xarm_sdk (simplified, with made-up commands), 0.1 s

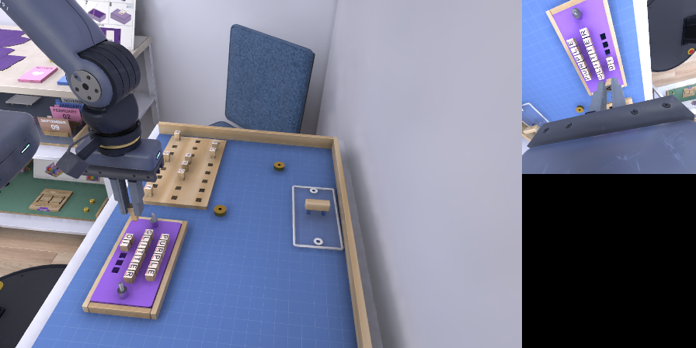R 462 -75 104, 0 0 -100, -100 0 0, 12. Base. Camera 689 -509 518, -4 80 -60, 100 8 5
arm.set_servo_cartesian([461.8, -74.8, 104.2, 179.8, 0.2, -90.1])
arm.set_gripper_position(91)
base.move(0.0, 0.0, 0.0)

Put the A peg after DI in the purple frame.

arm.set_servo_cartesian([452.4, -113.3, 94.8, 179.7, -0.1, -90.1])
arm.set_gripper_position(0)
base.move(-0.2, 0.0, 0.0)
